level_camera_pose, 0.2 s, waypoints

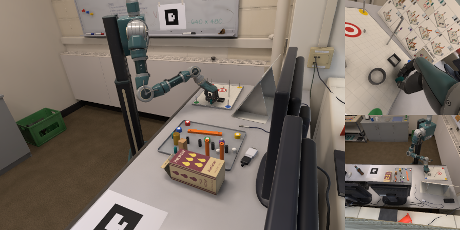R 184 644 1291, -1 100 -1, 97 0 -23, 8, tips 15 33 124, 24 57 126, 6 57 125, -10 40 64, -21 39 58. Base. Camera 1420, -5 49 87, 99 10 0
R546661573499600499597500477008t500500500i500500500m500500500r500500500l500500500 B500500500

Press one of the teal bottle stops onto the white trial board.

R546661573499600499597500477000t502509498i499495498m500496498r500500497l501500497
